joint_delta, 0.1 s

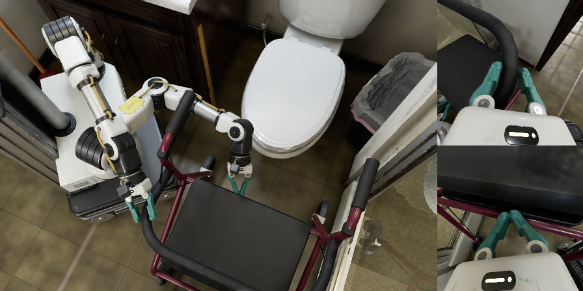R joints -45 106 -96 102 -122 -69 56, 415 -404 563, -30 -76 -58, -95 31 8, 0. L joints -74 25 7 87 -144 -13 -67, 144 -426 741, -1 -84 -53, -91 23 -34, 27. Torso joints 255. Camera 298 -684 1687, 9 37 -93, 94 -33 -4

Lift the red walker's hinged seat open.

R505502511521512522482501 L498501497500499504502473
